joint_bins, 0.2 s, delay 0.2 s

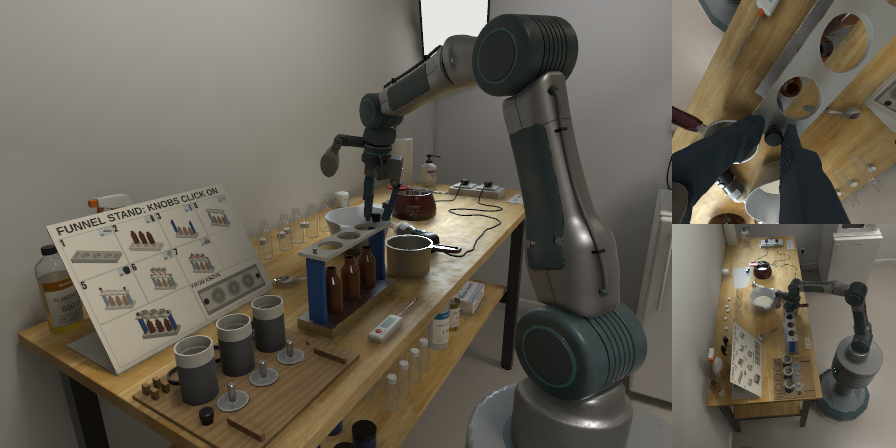R joints 32 13 95 1 61 40, 497 -288 193, 16 -9 -98, 94 31 13, 25. Torso joints 107. Base. Camera 29 628 484, 50 -81 -29, -86 -52 -4

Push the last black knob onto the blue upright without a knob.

127 125 122 128 135 129 89 128 128 128 128
